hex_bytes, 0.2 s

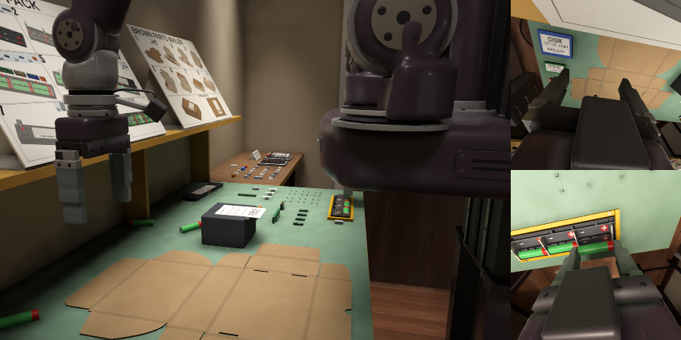R 312 333 1277, 0 100 1, 24 -1 97, 64. L -218 164 537, 0 100 0, 25 0 97, 94. Base. Camera 384, 0 21 98, 100 -1 0

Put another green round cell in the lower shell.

8087F982A8008008006D6800800800800800800000800800800
